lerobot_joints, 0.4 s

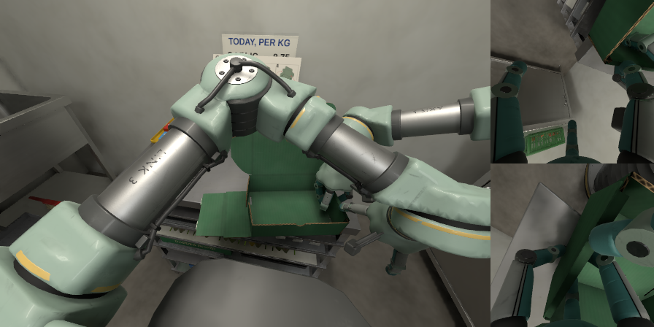R joints 118 27 -128 106 -88 75 127, 463 -146 867, -5 -1 -100, -13 99 0, 7, tips 0 -20 145, 8 2 145, -5 3 146. L joints 110 -17 -95 105 -134 89 163, 366 -239 934, 45 -28 -84, 48 88 -4, 142, tips 0 84 146, 71 -41 147, -71 -41 146. Torso joints 260. Base. Head 11 41. Camera 104 16 1303, 73 15 -66, 20 -98 0
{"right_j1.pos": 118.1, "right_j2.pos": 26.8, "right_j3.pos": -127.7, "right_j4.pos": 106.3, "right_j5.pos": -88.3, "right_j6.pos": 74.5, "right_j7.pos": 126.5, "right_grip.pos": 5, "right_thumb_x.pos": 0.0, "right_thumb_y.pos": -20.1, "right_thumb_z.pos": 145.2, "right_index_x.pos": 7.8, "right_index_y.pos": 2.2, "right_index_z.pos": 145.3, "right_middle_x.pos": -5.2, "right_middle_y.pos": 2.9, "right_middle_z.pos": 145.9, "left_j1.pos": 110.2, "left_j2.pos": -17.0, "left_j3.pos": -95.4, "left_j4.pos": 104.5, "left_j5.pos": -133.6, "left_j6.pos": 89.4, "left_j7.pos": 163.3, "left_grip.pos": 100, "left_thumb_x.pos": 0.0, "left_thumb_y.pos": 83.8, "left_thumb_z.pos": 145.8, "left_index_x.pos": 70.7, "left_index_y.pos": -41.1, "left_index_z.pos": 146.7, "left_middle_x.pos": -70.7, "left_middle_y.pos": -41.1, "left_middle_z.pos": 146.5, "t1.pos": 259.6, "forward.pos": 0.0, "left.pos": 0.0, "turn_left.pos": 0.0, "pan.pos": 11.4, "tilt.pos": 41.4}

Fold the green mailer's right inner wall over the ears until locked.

{"right_j1.pos": 118.3, "right_j2.pos": 26.8, "right_j3.pos": -127.5, "right_j4.pos": 105.8, "right_j5.pos": -87.8, "right_j6.pos": 75.0, "right_j7.pos": 125.8, "right_grip.pos": 25, "right_thumb_x.pos": 0.0, "right_thumb_y.pos": -31.3, "right_thumb_z.pos": 145.9, "right_index_x.pos": 21.0, "right_index_y.pos": 11.8, "right_index_z.pos": 145.9, "right_middle_x.pos": -24.4, "right_middle_y.pos": 13.7, "right_middle_z.pos": 145.5, "left_j1.pos": 106.4, "left_j2.pos": -14.7, "left_j3.pos": -95.4, "left_j4.pos": 105.8, "left_j5.pos": -135.2, "left_j6.pos": 86.5, "left_j7.pos": 165.4, "left_grip.pos": 94, "left_thumb_x.pos": 0.0, "left_thumb_y.pos": 71.8, "left_thumb_z.pos": 150.7, "left_index_x.pos": 71.1, "left_index_y.pos": -41.0, "left_index_z.pos": 146.3, "left_middle_x.pos": -70.9, "left_middle_y.pos": -40.9, "left_middle_z.pos": 146.3, "t1.pos": 259.0, "forward.pos": 0.0, "left.pos": 0.0, "turn_left.pos": 0.0, "pan.pos": 11.4, "tilt.pos": 41.4}
